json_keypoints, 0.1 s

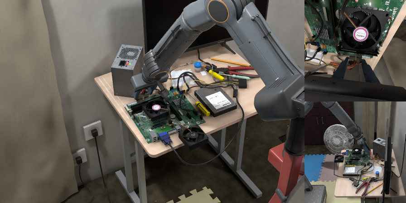R 767 191 42, 50 -3 -86, 5 100 0, 50. Camera -564 814 1312, 67 -33 -67, -48 -88 -4
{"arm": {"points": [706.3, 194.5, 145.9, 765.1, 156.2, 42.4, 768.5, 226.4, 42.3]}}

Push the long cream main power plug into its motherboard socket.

{"arm": {"points": [706.1, 194.1, 142.6, 765.3, 160.9, 39.0, 768.1, 221.3, 38.9]}}
